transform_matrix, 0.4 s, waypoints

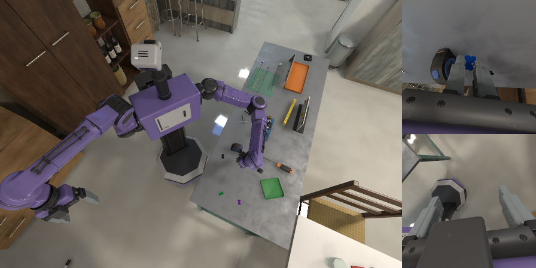R 412 -458 458, 20 9 -98, 9 -99 -7, 94. L 452 254 64, -40 7 -91, 14 -98 -14, 18. Base. Camera 660 -125 1119, -40 21 -89, 49 87 -1
right matrix: 0.977 0.088 0.196 0.412 0.072 -0.994 0.086 -0.458 0.203 -0.069 -0.977 0.458; gripper: 0.094
left matrix: 0.907 0.139 -0.398 0.452 0.181 -0.981 0.070 0.254 -0.381 -0.135 -0.915 0.064; gripper: 0.018
base: 0.000 0.000 0.000

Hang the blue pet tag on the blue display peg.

right matrix: 0.977 0.088 0.197 0.412 0.072 -0.994 0.085 -0.458 0.203 -0.068 -0.977 0.458
left matrix: 0.822 0.548 -0.156 0.447 0.567 -0.812 0.139 0.369 -0.050 -0.203 -0.978 0.125; gripper: 0.017
